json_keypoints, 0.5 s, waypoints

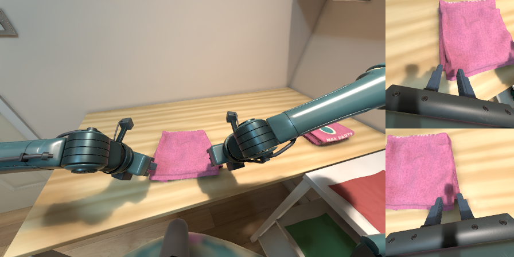R 397 -119 847, 50 10 -86, 22 -98 1, 32. L 395 107 845, 48 -25 -84, -43 -90 2, 32. Base. Camera 115 -8 1204, 78 -7 -63, -9 -100 0
{"right": {"points": [337.1, -131.1, 950.7, 391.4, -93.4, 847.2, 402.6, -143.9, 847.6]}, "left": {"points": [337.3, 137.2, 946.3, 383.6, 84.2, 845.7, 405.8, 130.8, 844.7]}, "base": [0.0, 0.0, 0.000]}

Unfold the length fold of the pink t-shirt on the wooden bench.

{"right": {"points": [324.3, -138.4, 905.6, 376.2, -92.4, 804.3, 393.4, -141.2, 804.1]}, "left": {"points": [323.0, 131.6, 904.9, 373.7, 82.6, 804.4, 392.1, 130.9, 803.4]}}
